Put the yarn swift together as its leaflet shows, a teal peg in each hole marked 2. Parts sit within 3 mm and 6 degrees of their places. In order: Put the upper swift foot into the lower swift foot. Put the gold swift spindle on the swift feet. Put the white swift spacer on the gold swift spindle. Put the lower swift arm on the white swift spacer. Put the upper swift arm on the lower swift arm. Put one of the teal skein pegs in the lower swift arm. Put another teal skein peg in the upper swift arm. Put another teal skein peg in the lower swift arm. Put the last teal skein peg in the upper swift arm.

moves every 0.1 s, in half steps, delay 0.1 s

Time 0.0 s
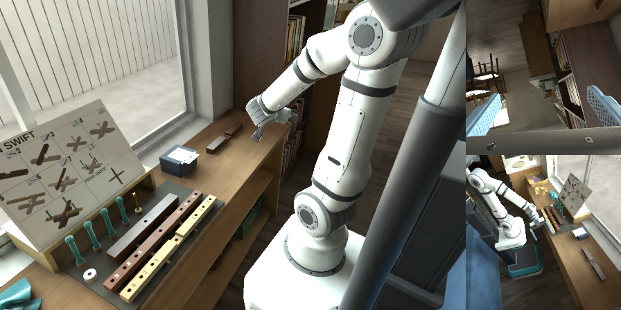C535 R545609476535542584412485544110e563523369

hold
B500500496
B500500485
B500500467
B500500448
R503500501 B499500430
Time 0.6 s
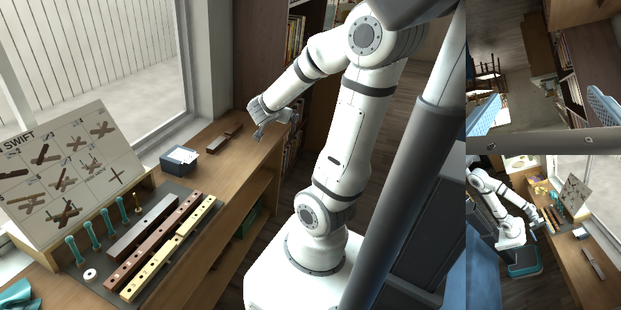C535 R547609477537542583413485546110e563523369

B500500416
B500500404
R501502502 B500500398
B500501396
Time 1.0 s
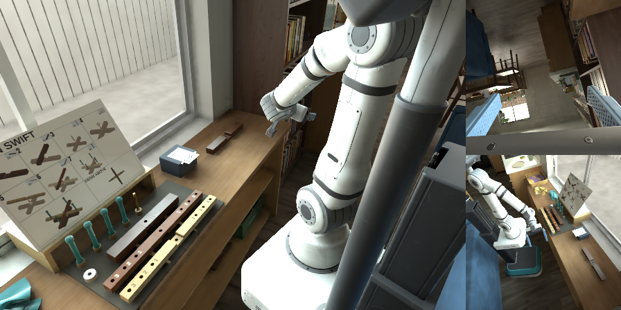C535 R564609480549542577421485559110e564523370

R502500499 B500499400
B499501408
B498501420
R499498496 B500499439
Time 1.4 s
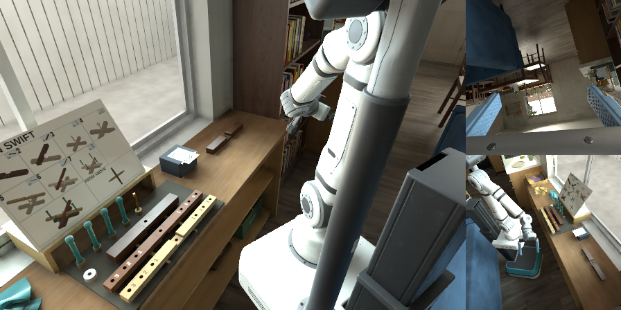C535 R588609479563542565434485574110e564523371

R500502506 B501500457
B504500469
R497498497 B515499464
B526499451
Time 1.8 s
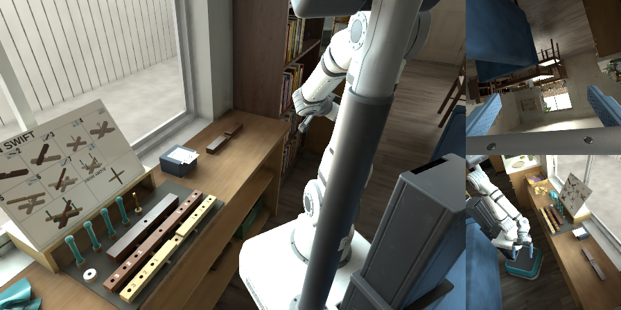C535 R599609476570542559442485580110e565523373

B533500440
B535500430
R502500499 B532499429
B521500439
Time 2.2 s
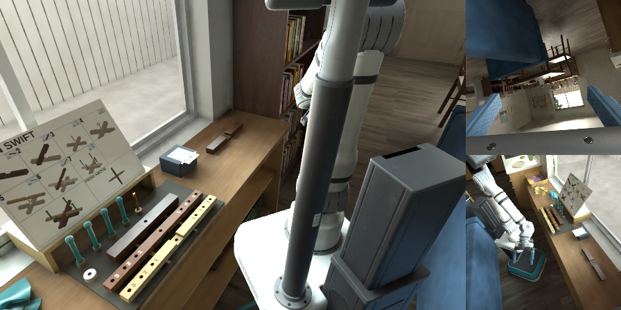C535 R605609485575542551450485585110e561523385

B509499458
R499498496
hold
hold
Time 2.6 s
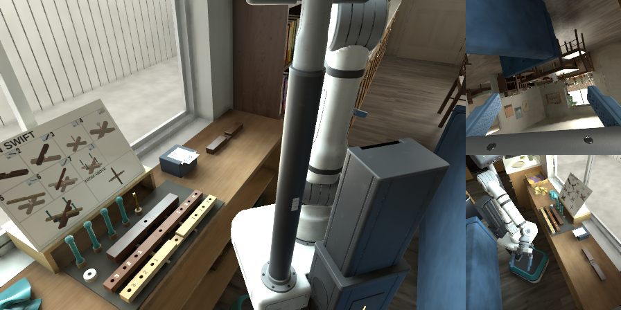C535 R613609486580542543459485590110e559523391

hold
hold
hold
B500500500
R500506500
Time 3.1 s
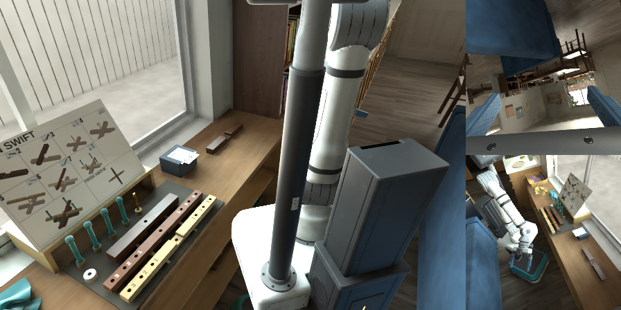C535 R613609486580542543459485590110e559523391

R500518500e500518500
R500534500e499536498
R500546500e501544502
R500550500e500542508
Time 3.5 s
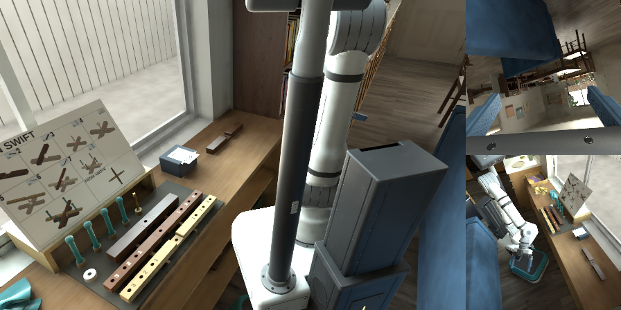C535 R613613486580542543459485590110e559527391

R500548500e500542506
R500542500e500542500
R500538500e499542496
R500528500e498542488
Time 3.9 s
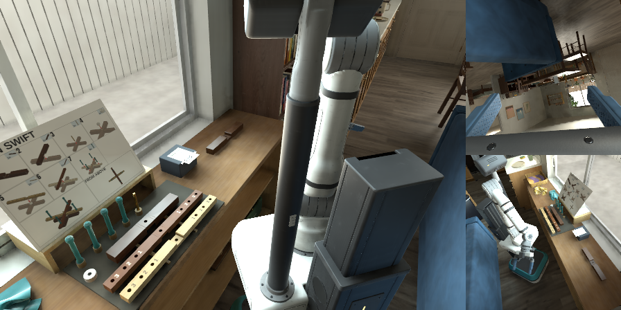C535 R613624486580542543459485590110e560536392

R500512500e498526488
hold
hold
hold
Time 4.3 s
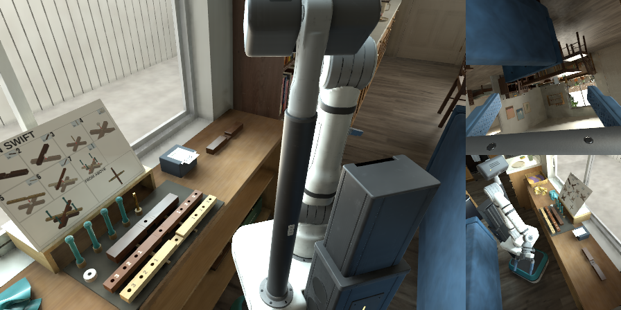C535 R613627486580542543459485590110e559542390

hold
R477512507495498506500
R449524518492496513494
R416536526488496521500
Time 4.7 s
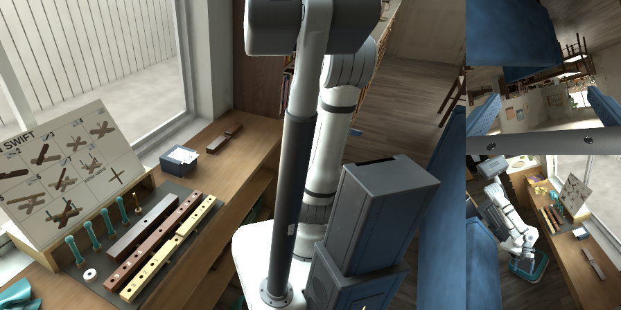C535 R611628486579544543459485590110e560541391

R392544529483494526490
R374550526481490527500
R368548520479488527486
R365546510477488528500
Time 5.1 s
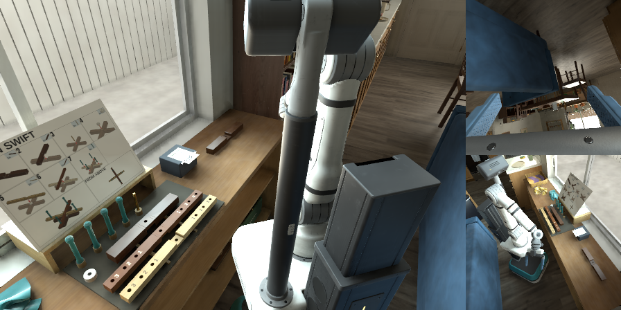C535 R590637492569561540457488590109e560541398

R364544500477488528492
R364542492479488527500
R361538484479486527496
R363536476477486526500
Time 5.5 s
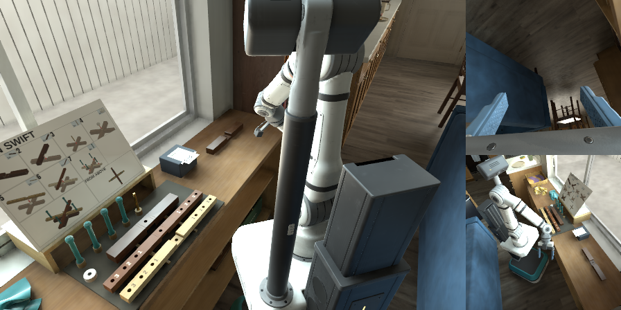C535 R561646493552578535452494587092e557541405

R363532469476486524497
R365528462476484524500
R365526456478484524495
R369524449478484524500
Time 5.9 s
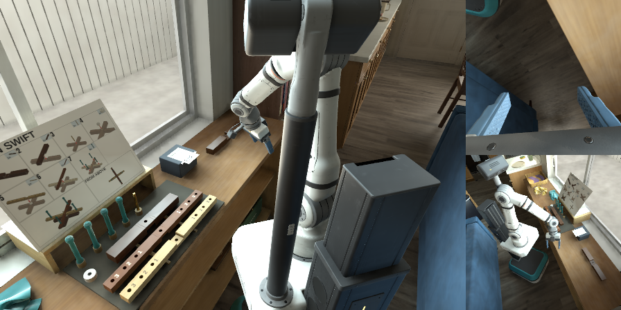C535 R531653486534591525443499582085e552542411

R369522442478484524496
R374516437478484524500
R376514430477484522496
R378512425475484522500
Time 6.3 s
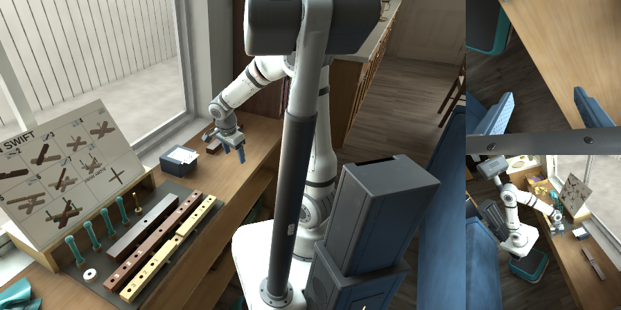C535 R504658474517598513434501575076e545543414

R381510422475484522495
R384508417477484520500
R387506412477486520494
R391504406477486520500
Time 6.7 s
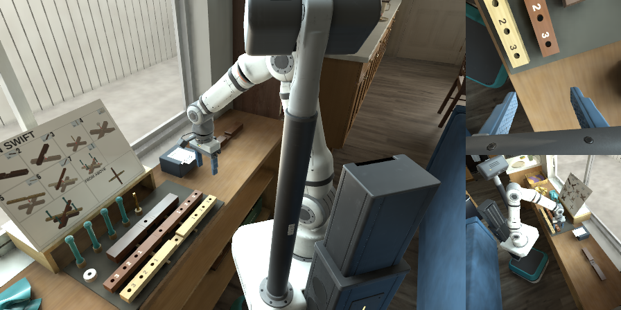C535 R478660458502600498425503566067e537545415

R396502402477486520497
R399502397479484519500
R403502396479484519500
R406502393478486517500
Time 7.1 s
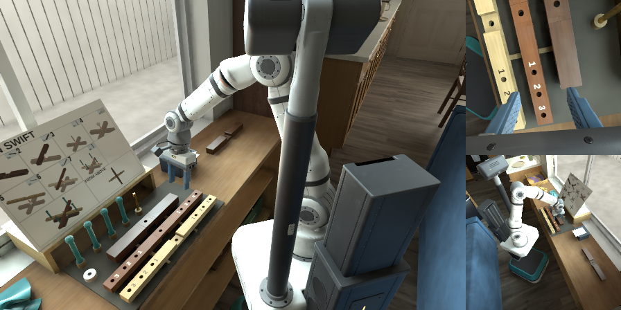C535 R455661437490598482418502557058e528548414

R409502396478488517500
R420510412481490514500
R438514435486492510500
R462512464492496507500
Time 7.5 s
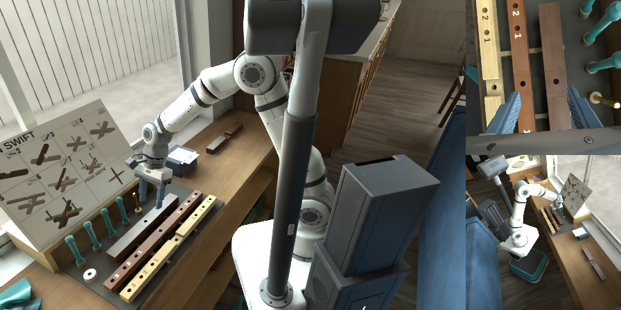C535 R436662415482593467413501549058e518552412

R481506487
hold
hold
hold
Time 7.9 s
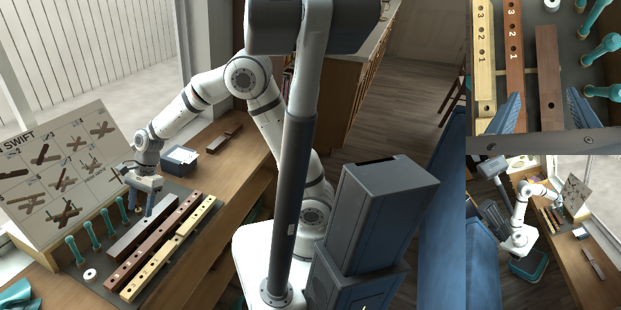C535 R431664411480591463412500547058e513554411

hold
hold
R492526494
R482554489
R476576484500502500500
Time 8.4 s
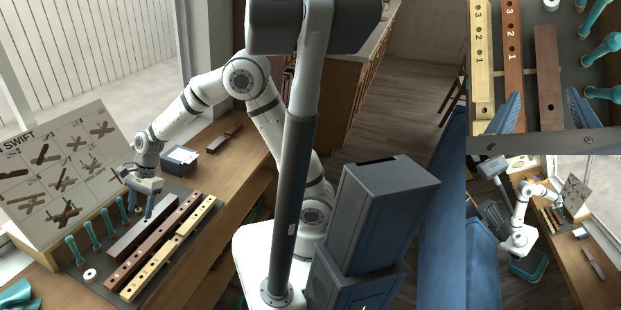C535 R430667410480591463412500548058e512554412

R479580486
R488570487
R493552490
R498528494
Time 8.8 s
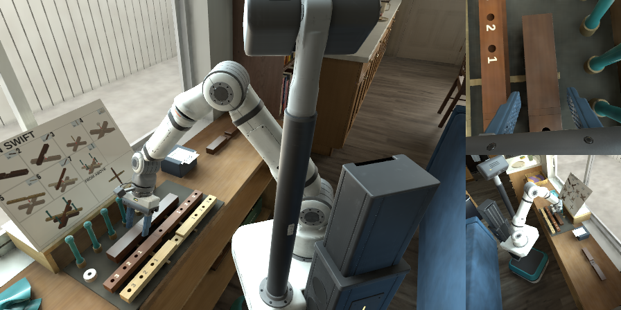C535 R426683407480591463412500548058e501562413

hold
R500500500
hold
R500500500499500498460
R500500500499500498460
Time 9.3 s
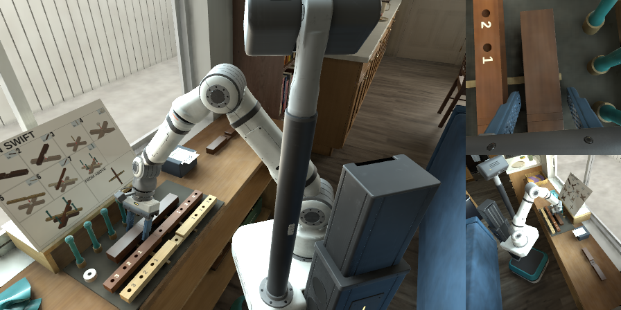C535 R426685407480591463412500548058e499563413

R500500500498500501460
hold
R500498500500500500460
R500498500500500500460
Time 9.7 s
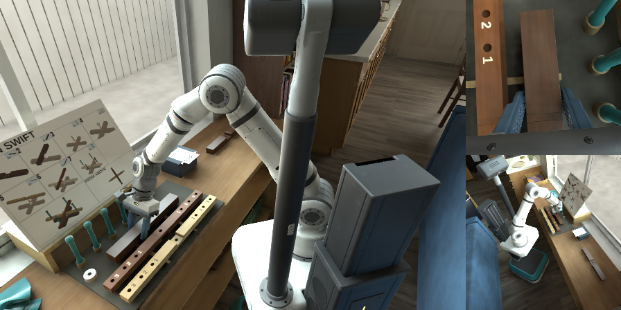C535 R426685407480590463413500548040e499563413

hold
hold
hold
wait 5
R500474500
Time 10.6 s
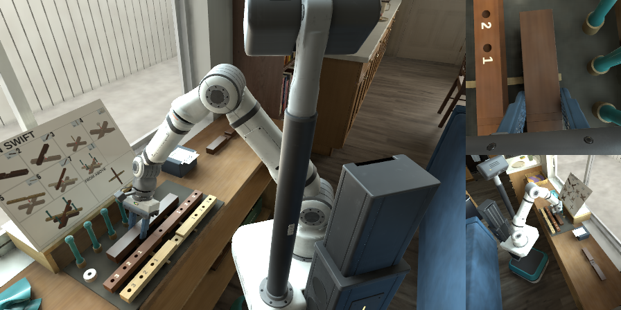C535 R426685406480590462413501548040e499563413

R501446502
R507426508502504499500
R515420521502508499500
R536422548500518500500
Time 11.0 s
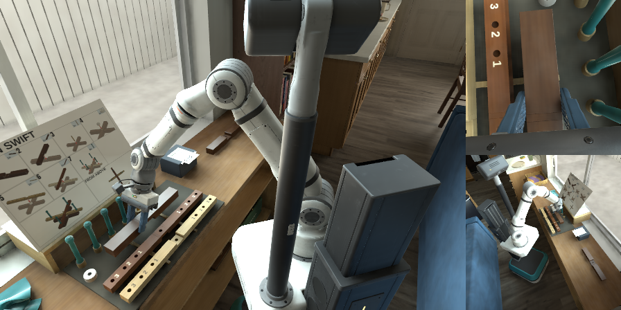C535 R426676407479591463413500550040e504559412

R555432575500528500500
R566444592500534500500
R566454599500534500500
R566468605499536498500
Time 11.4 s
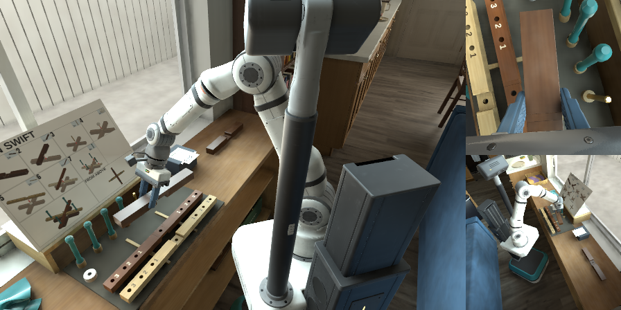C535 R436661421472590468424500565040e521550414

R565480610499538498500
R562492613502538499500
R561498615502538499500
R560500618501538497500
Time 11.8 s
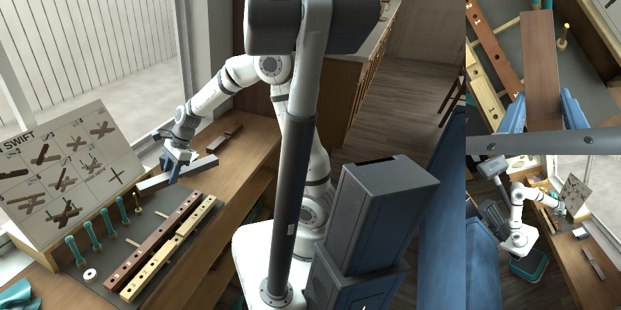C535 R450656444464590476444500583040e532547417

R556500621501538497500
R554500621502538499500
R552502622502538499500
R549502625500538500500
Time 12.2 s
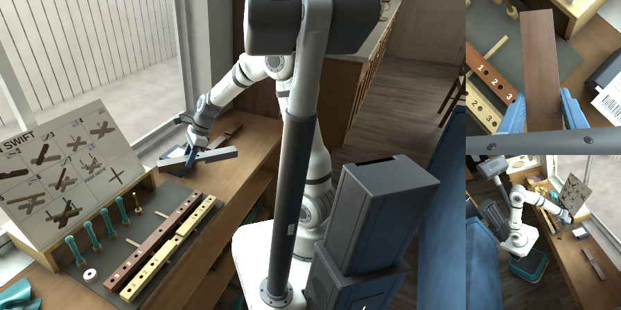C535 R463656469460590486469501595040e537547423

R545500626499538498500
R544500627501538497500
R544502627502538499500
R540506628502538499500
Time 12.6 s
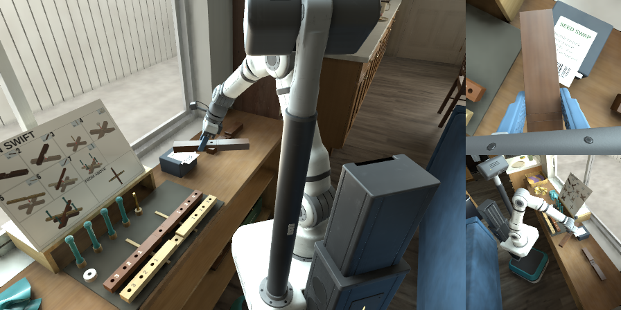C535 R473656496458591498497501600040e538550433

R538510629502536499500
R533522626502536499500
R532536622500534500500
R529552619500532500500
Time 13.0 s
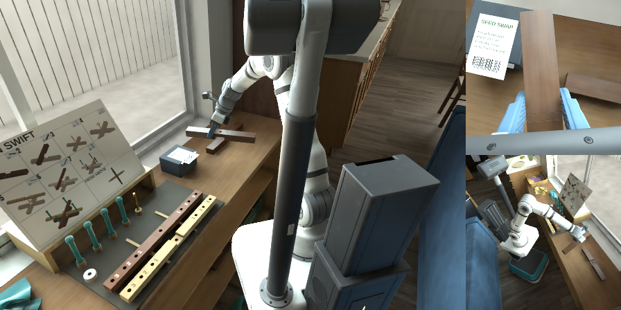C535 R481659523459591509523501597040e538556446

R524562612502530499500
R519560597502526499500
R514550577502522499500
R508530548502514499500
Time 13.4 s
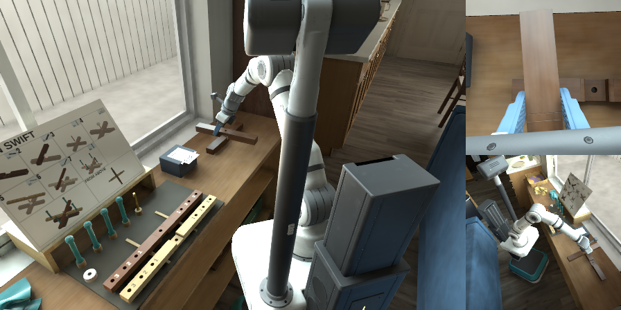C535 R486671546462591518544501590040e536567462

R504512520
R501502504500502500500
hold
hold
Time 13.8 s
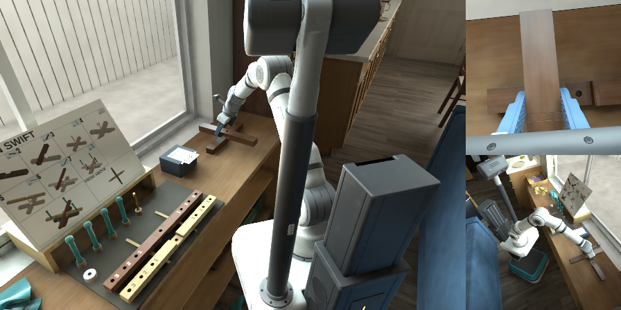C535 R488675552463591521549500587040e536572466

hold
hold
R496504522
R493510546
R492516561
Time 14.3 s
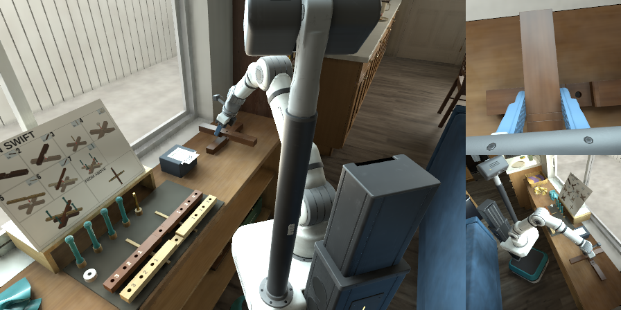C535 R487675554463591521550500587040e535573467

R492514563
R494516556
R495520545
R498520526
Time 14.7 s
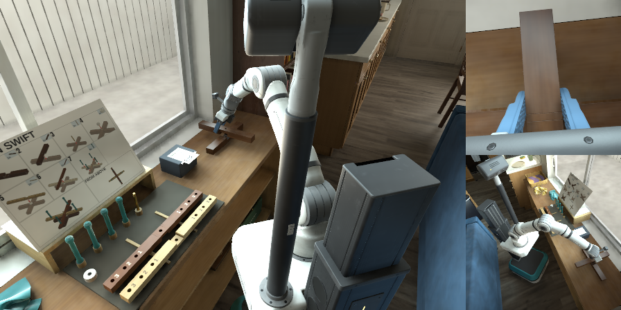C535 R486679567463591520549501587040e534584476

R499518509
R500522500
R501528497
R501532497
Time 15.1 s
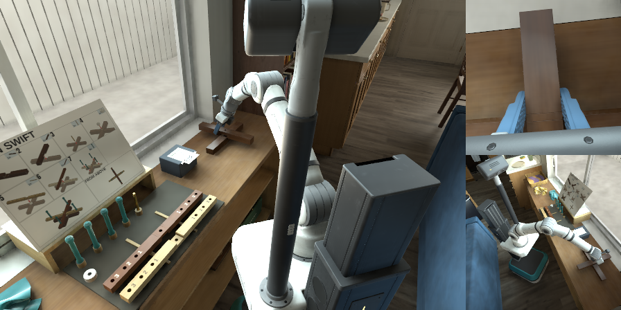C535 R485684570463591521550501587040e533589479

R502528499
R498520501
hold
hold
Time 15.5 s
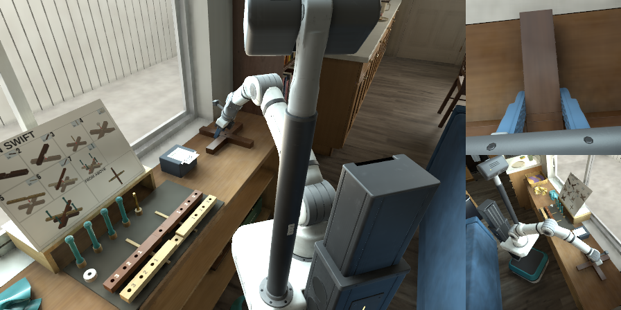C535 R485689570463590521549500587040e533591481

R517500482
R536498466
R546500459
R541502464
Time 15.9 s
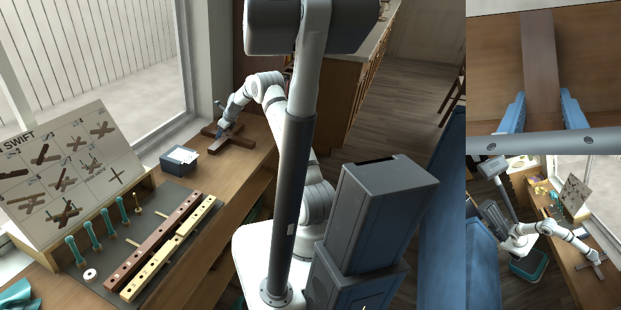C535 R489689567463590521550500587040e534588479

R526504477
hold
hold
hold
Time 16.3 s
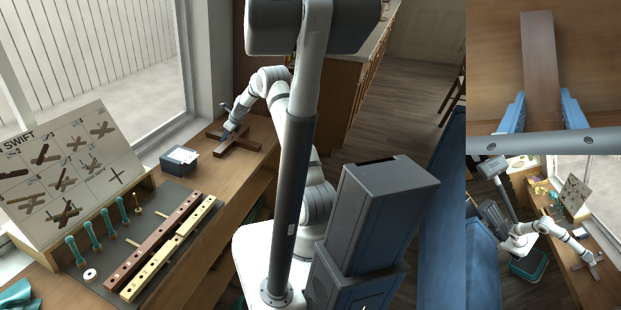C535 R494689562463590521550500587040e537583476

R500504500499498498518
hold
hold
R500498500500500500500
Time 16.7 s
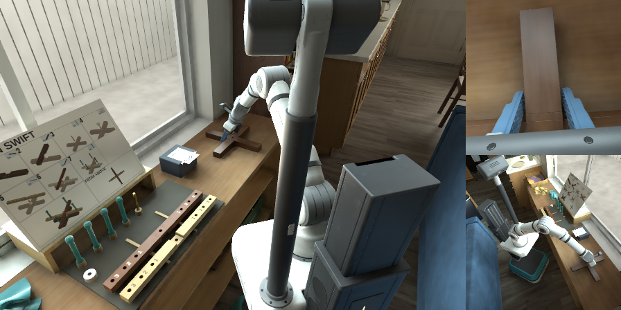C535 R494690562463591520549500587051e537583477

hold
R500500500
hold
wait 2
R500474500
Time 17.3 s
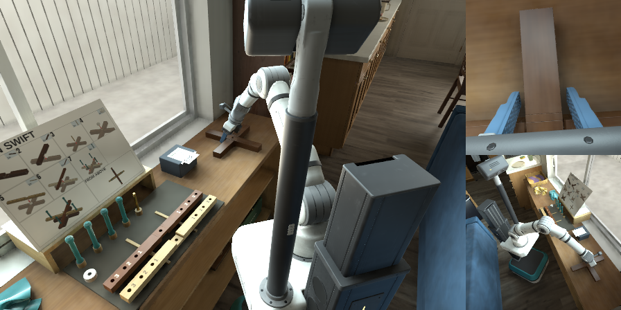C535 R494690562463591520549500587058e537583477

R499446496
R489420478
R480410456500498500500
R469408434500496500500
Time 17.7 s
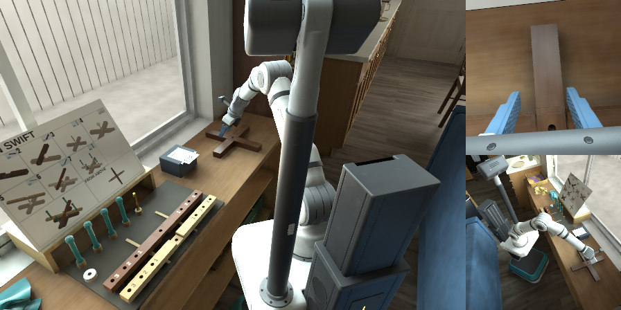C535 R493678559463591520549500587058e537578472

R464416417500494500497
R458430404500494500500
R454442399498494501500
R450460394498494501494
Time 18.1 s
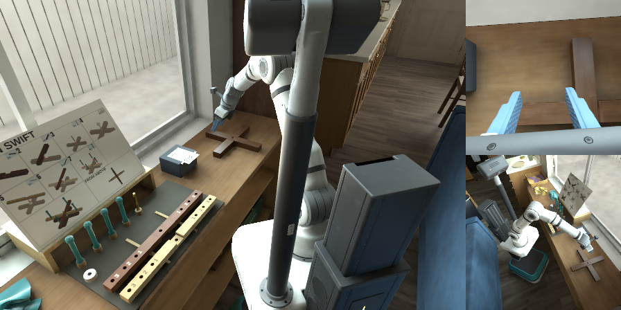C535 R485661541462590520546500589055e537563457

R449476388498494501487
R448490386500494500500
R450496386500492500496
R449500384497492499500
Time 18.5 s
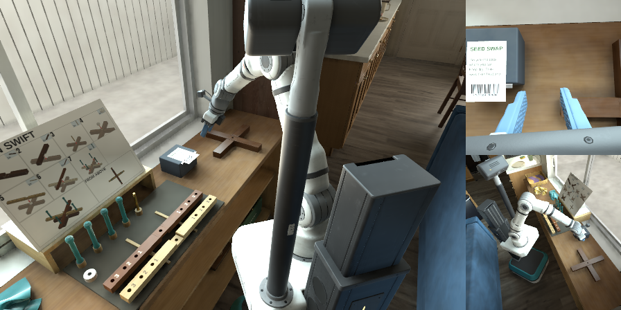C535 R474656517461590518542500591038e536554441

R447500384497492499496
R448500386500494500500
R448500386500494500500
R447498384498492501500
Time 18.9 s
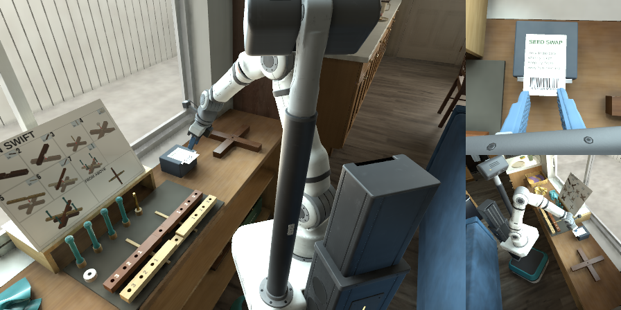C535 R462657493461591516537499593034e535549428

R447498384498492501500
R448500386498494501500
R446502387498494501500
R442508388498492501500
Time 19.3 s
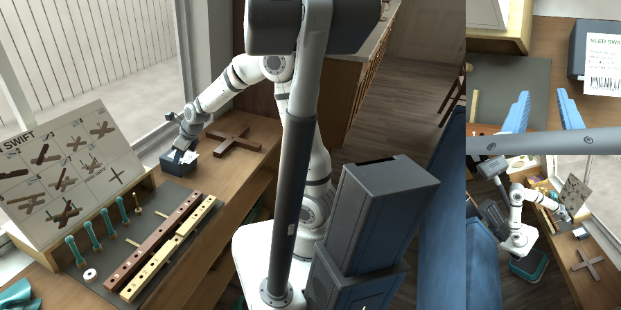C535 R451657468461591514533500594034e534546418

R439514391498492501500
R434524395500494500500
R432530402500494500500
R438530416499494503500
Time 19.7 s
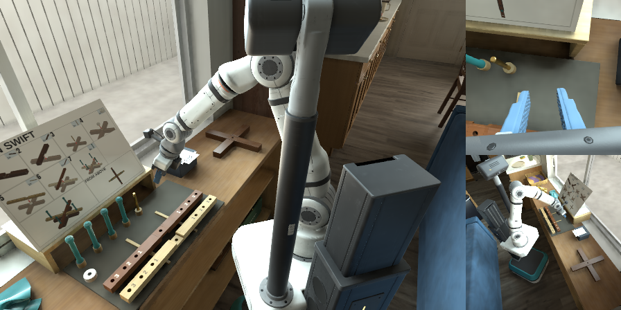C535 R438660445460591513529499596034e529547412

R450526434
R469516459498496501500
R486508481
hold
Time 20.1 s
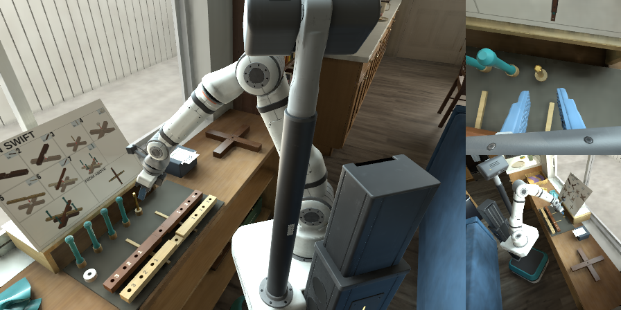C535 R429665433460591511526500597034e520550409

R497500499
hold
hold
hold
R478514505
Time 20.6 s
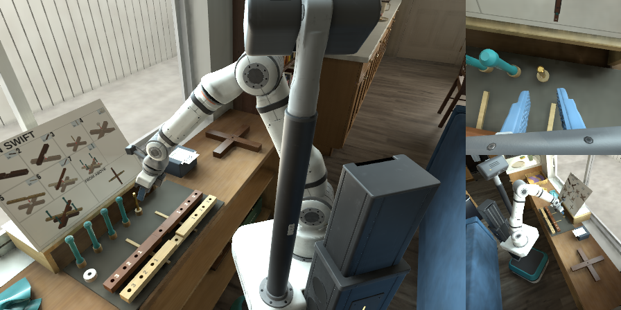C535 R428665433459591510525500597034e520550409

R457530509
R451538511
R461530510
R478516505
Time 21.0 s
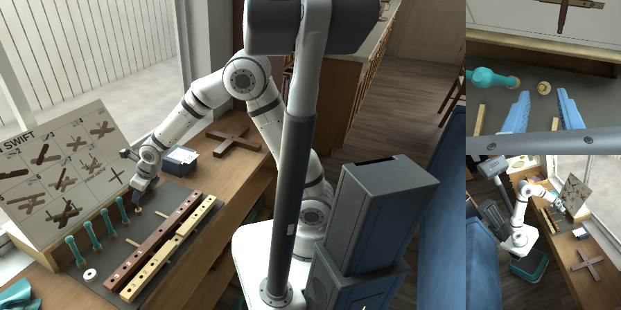C535 R421670434460591510525500597034e512554411

hold
R500500500
hold
hold
